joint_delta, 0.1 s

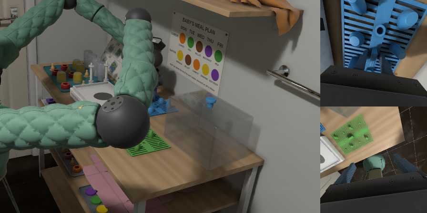R joints 117 44 -86 117 -63 101 -104, 600 -130 313, 0 0 -100, 0 -100 0, 110. L joints -52 142 35 96 119 -61 138, 825 330 26, 0 0 -100, 98 22 0, 34. Torso joints 475. Camera 257 -1306 798, 33 85 -42, 94 -31 10

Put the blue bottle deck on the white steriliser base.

L500500500500500500500466
